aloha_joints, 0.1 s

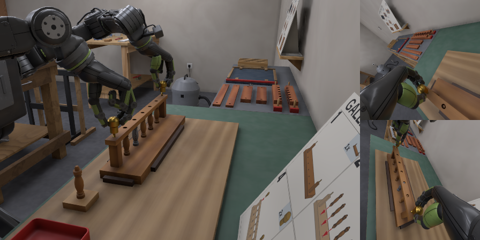R joints 119 47 -101 95 -75 61 -172, 529 -163 1015, 1 0 -100, 77 64 1, 20, tips 14 29 124, 24 62 125, 6 65 126, -10 43 56, -22 42 51. L joints 117 24 -103 81 78 -103 104, 568 177 1015, 1 0 -100, -59 -81 -1, 18, tips 15 -31 124, 24 -64 125, 5 -63 124, -10 -43 56, -22 -42 51. Torso joints 298. Base. Camera 763 -737 1243, -14 92 -36, 99 15 0
[2.042, 0.422, -1.789, 1.418, 1.360, -1.802, 1.817, 0.19, 0.015, -0.031, 0.124, 0.024, -0.064, 0.125, 0.005, -0.063, 0.124, -0.010, -0.043, 0.056, -0.022, -0.042, 0.051, 2.071, 0.826, -1.771, 1.652, -1.312, 1.066, -3.006, 0.20, 0.014, 0.029, 0.124, 0.024, 0.062, 0.125, 0.006, 0.065, 0.126, -0.010, 0.043, 0.056, -0.022, 0.042, 0.051, 0.298, 0.000, 0.000, 0.000]

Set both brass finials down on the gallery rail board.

[2.059, 0.418, -1.809, 1.418, 1.382, -1.792, 1.816, 0.04, 0.017, -0.044, 0.120, 0.022, -0.057, 0.123, 0.006, -0.059, 0.123, -0.011, -0.042, 0.056, -0.022, -0.042, 0.051, 2.066, 0.824, -1.757, 1.647, -1.314, 1.079, -3.006, 0.05, 0.013, 0.039, 0.122, 0.024, 0.061, 0.125, 0.006, 0.058, 0.123, -0.011, 0.042, 0.056, -0.021, 0.042, 0.050, 0.298, 0.000, 0.000, 0.000]
